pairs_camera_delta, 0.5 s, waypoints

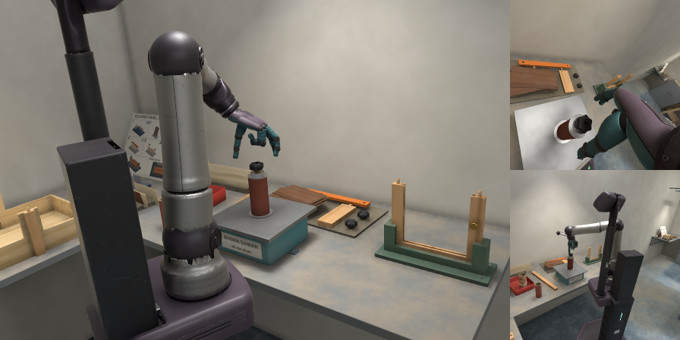R 2 -49 1219, 9 95 31, 100 -8 -3, 96, tips 15 -9 124, 24 104 125, 7 103 125, -10 41 65, -22 40 59. Base. Camera 1427, -9 -94 -32

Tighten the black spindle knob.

position x=-14 y=-31 z=-44 rotation rx=-1.5 ry=-22.3 rz=-7.3 grip=-1 thumb thumb_x=+0 thumb_y=-3 thumb_z=-1 index index_x=+0 index_y=+2 index_z=+0 middle middle_x=+0 middle_y=+3 middle_z=+0 ring ring_x=+0 ring_y=-1 ring_z=+1 little little_x=+0 little_y=+0 little_z=+0 | base forward=+1 left=+0 turn_left=+0.0
